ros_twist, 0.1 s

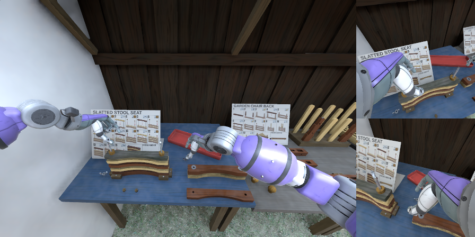R 481 -27 1023, -1 45 -89, 100 1 0, 34, tips 15 13 124, 15 80 125, 6 43 74, -10 40 66. L 461 278 1124, 0 -46 -89, -100 -1 0, 34, tips 15 -13 124, 14 -81 125, 6 -44 74, -10 -40 66. Base. Head 2 33. Camera 99 3 1450, 84 3 -55, 4 -100 0

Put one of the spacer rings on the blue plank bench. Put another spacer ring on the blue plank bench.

right_twist: {linear: {x: 0.002, y: 0.181, z: 0.038}, angular: {x: 0.00, y: 0.00, z: 0.00}}
right_gripper: {position: 0.034}
right_thumb: {thumb_x: 0.000, thumb_y: 0.000, thumb_z: 0.000}
right_index: {index_x: 0.000, index_y: 0.000, index_z: 0.000}
right_middle: {middle_x: 0.000, middle_y: 0.000, middle_z: 0.000}
right_ring: {ring_x: 0.000, ring_y: 0.000, ring_z: 0.000}
left_twist: {linear: {x: 0.021, y: 0.227, z: -0.030}, angular: {x: 0.00, y: 0.00, z: 0.00}}
left_gripper: {position: 0.034}
left_thumb: {thumb_x: 0.000, thumb_y: 0.000, thumb_z: 0.000}
left_index: {index_x: 0.000, index_y: 0.000, index_z: 0.000}
left_middle: {middle_x: 0.000, middle_y: 0.000, middle_z: 0.000}
left_ring: {ring_x: 0.000, ring_y: 0.000, ring_z: 0.000}
cmd_vel: {linear: {x: 0.000, y: 0.000}, angular: {z: 0.00}}
head: {pan: 0.00, tilt: 0.00}
